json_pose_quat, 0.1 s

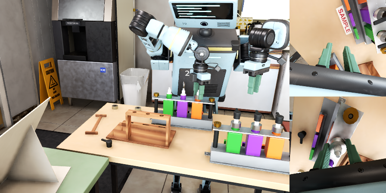R 395 -46 162, 0 0 -100, 91 42 0, 35. L 560 150 251, -1 0 -100, 68 -73 0, 27. Base. Camera 1571 -187 576, -94 -9 -34, -10 99 0
{"right": {"position": [0.395, -0.046, 0.162], "rotation": [0.000, -0.536, -0.844, 0.001], "gripper": 0.035}, "left": {"position": [0.560, 0.150, 0.251], "rotation": [0.000, 0.931, 0.366, -0.004], "gripper": 0.027}, "base": [0.000, 0.000, 0.000]}

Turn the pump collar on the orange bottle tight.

{"right": {"position": [0.395, -0.046, 0.161], "rotation": [0.000, -0.639, -0.769, 0.001], "gripper": 0.031}}
